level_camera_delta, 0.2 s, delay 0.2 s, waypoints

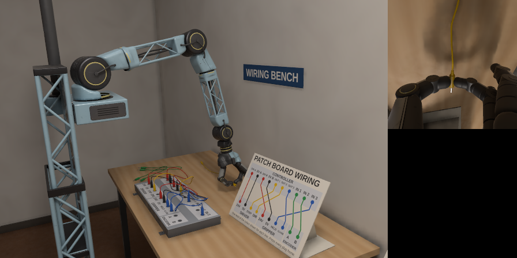R 170 721 1679, 17 98 -7, 92 -14 38, 4, tips 0 -15 158, 30 95 176, 0 12 159, -30 98 175. Base. Camera 765, -1 24 97, 100 5 0

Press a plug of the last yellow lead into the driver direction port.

R501502500500500500496t500505497i500500500m500489494r500500500 B500500500
